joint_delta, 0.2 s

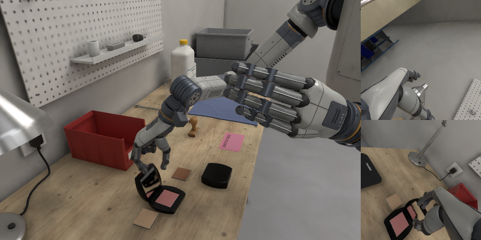R joints 32 23 -31 83 13 -77 48, 536 -195 111, -7 6 -100, 93 -36 -8, 33, tips 15 23 124, 24 71 125, 6 71 125, -10 40 66, -21 39 59. L joints -5 15 -16 128 -27 -9 113, 453 54 411, 58 -80 13, -70 -58 -42, 96, tips 15 12 123, 21 -106 124, 4 -106 125, -13 -107 122, -28 -104 102. Torso joints 784. Camera 679 344 528, -34 -82 -45, -92 39 -2

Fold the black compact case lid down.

R526473509464457457562501t500499500i500500500m500500500r500500500l500500501
